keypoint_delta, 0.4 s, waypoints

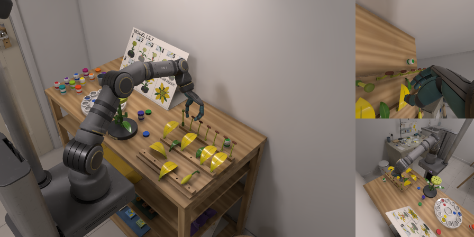R 61 882 1073, -25 91 -34, 95 16 -26, 24, tips 13 21 104, 17 58 105, 3 58 105. Base. Camera 1022, 0 64 77, 100 0 0

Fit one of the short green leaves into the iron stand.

R547538414526523563512509519t500500500i500500500m500500500 B500500500
